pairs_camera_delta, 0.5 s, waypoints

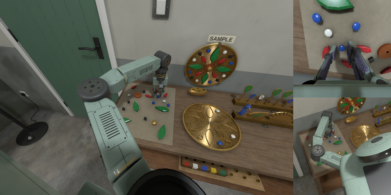R 79 -21 733, 0 71 70, -100 -2 2, 30. Base. Camera 1305, 0 -72 -70

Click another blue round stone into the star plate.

position x=+0 y=+1 z=+1 grip=-22 | base forward=+0 left=+0 turn_left=+0.0
